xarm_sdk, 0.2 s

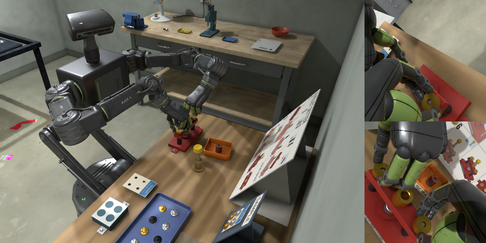R 505 -55 87, 0 0 -100, 92 39 0, 20, tips 9 29 123, 25 63 125, 6 66 125, -10 43 56, -22 42 51. L 509 53 89, 0 -1 -100, 36 93 -1, 20, tips 21 -29 124, 23 -66 125, 5 -63 124, -10 -43 56, -22 -42 51. Base. Camera 970 -806 761, -42 70 -59, 86 51 0
right.set_servo_cartesian([505.3, -55.5, 87.0, 179.9, -0.2, 112.9])
right.set_gripper_position(180)
right.move_thumb(9.2, 29.0, 123.1)
right.move_index(24.9, 62.6, 124.7)
right.move_middle(6.5, 66.2, 125.0)
right.move_ring(-10.0, 43.4, 55.6)
right.move_little(-21.8, 41.5, 50.6)
left.set_servo_cartesian([508.6, 52.9, 88.6, -179.7, 0.2, 158.8])
left.set_gripper_position(180)
left.move_thumb(20.8, -29.3, 123.8)
left.move_index(23.3, -66.0, 124.9)
left.move_middle(5.0, -63.3, 124.3)
left.move_ring(-10.1, -43.2, 55.9)
left.move_little(-21.8, -41.6, 51.1)
base.move(0.0, 0.0, 0.0)

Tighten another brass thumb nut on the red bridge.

right.set_servo_cartesian([505.5, -57.1, 87.5, 180.2, -0.1, 112.4])
right.set_gripper_position(59)
right.move_thumb(11.7, 32.5, 122.1)
right.move_index(24.5, 61.6, 124.2)
right.move_middle(6.5, 64.2, 124.0)
right.move_ring(-10.1, 43.7, 55.4)
right.move_little(-21.4, 41.5, 50.6)
left.set_servo_cartesian([506.2, 52.6, 89.0, -180.1, 0.1, 157.8])
left.set_gripper_position(57)
left.move_thumb(19.3, -32.7, 122.8)
left.move_index(23.3, -64.5, 124.4)
left.move_middle(4.9, -62.3, 123.8)
left.move_ring(-10.3, -43.5, 55.6)
left.move_little(-21.1, -40.7, 52.0)
